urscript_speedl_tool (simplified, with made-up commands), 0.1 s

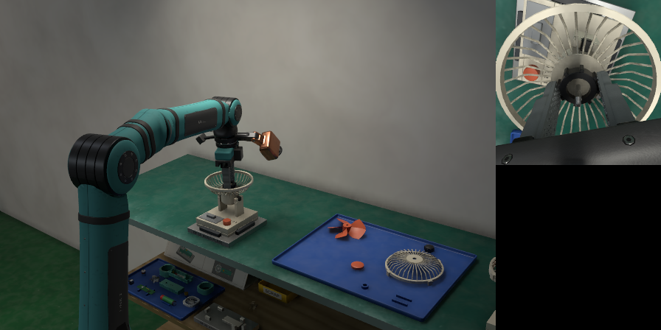R -92 715 1619, 0 100 0, 20 0 98, 40. Camera 863, -2 38 93, 100 5 0

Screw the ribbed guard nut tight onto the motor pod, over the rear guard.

speedl(in_tool([0.000, -0.006, 0.002, 0.00, 0.00, 2.01]), a=5)
rq_move(185)
